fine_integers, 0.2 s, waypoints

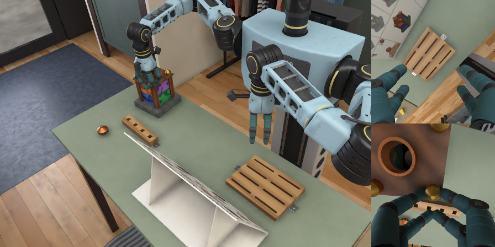R 279 -473 165, 2 1 -100, -24 97 0, 18, tips 18 -17 130, 19 17 131, -19 5 127, -19 -6 127. L 252 51 251, 0 0 -100, -78 -63 0, 79, tips 19 48 131, 19 -48 131, -19 -48 131, -19 48 131. Base. Camera 802 453 895, -43 -60 -67, -75 65 -10
27922,-47318,16466,-3711,31024,75,1827,1795,-1741,13028,1857,1706,13069,-1857,544,12707,-1857,-618,12688,25224,5128,25109,-28315,13587,77,7943,1895,4775,13081,1857,-4788,13132,-1857,-4795,13110,-1857,4796,13086,0,0,0

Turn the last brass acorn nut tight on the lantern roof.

27931,-47726,16579,166,31236,86,396,1822,-419,12536,1857,-423,12152,-1857,-397,12202,-1857,257,12274,25256,5218,25097,-28284,13494,244,7905,1891,4797,13079,1857,-4763,13098,-1857,-4858,13088,-1857,4858,13064,21,41,-2
